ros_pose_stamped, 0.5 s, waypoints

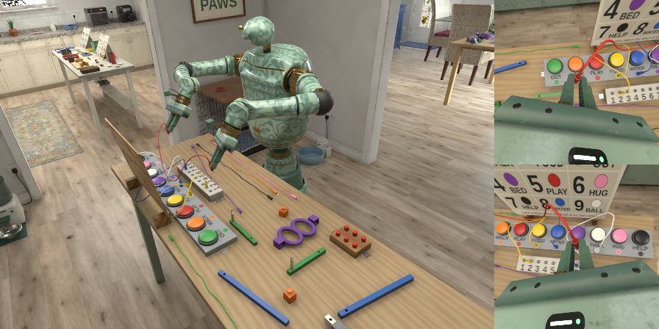R 608 -30 258, 65 11 -75, 26 -96 9, 11. L 614 372 256, 57 -7 -82, -29 -95 -12, 11. Base. Camera 1063 1287 836, -47 -73 -50, -82 57 -6
right_pose: {position: {x: 0.6076, y: -0.0303, z: 0.2583}, orientation: {x: -0.924, y: -0.141, z: -0.355, w: 0.003}}
right_gripper: {position: 0.0106}
left_pose: {position: {x: 0.6139, y: 0.3718, z: 0.2560}, orientation: {x: -0.941, y: 0.156, z: -0.301, w: 0.014}}
left_gripper: {position: 0.0106}
base: {forward: 0.0000, left: 0.0000, turn_left: 0.000}

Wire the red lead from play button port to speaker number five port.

right_pose: {position: {x: 0.6820, y: 0.0423, z: 0.2466}, orientation: {x: -0.900, y: -0.069, z: -0.428, w: 0.032}}
right_gripper: {position: 0.0002}
left_pose: {position: {x: 0.6828, y: 0.3050, z: 0.2428}, orientation: {x: -0.925, y: 0.064, z: -0.373, w: -0.028}}
left_gripper: {position: 0.0000}
base: {forward: 0.0000, left: -0.0001, turn_left: 0.000}
